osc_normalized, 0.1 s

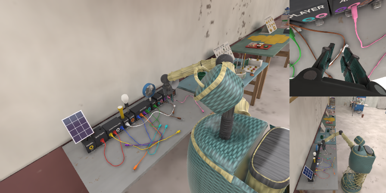R 756 -429 88, -7 -9 -99, -53 -84 11, 30. Base. Camera -153 532 976, 68 -51 -52, -66 -74 -14

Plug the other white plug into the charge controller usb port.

[-0.074, 0.090, -0.001, 0.008, -0.014, -0.229, 0.47, 0.000, 0.000, 0.000]
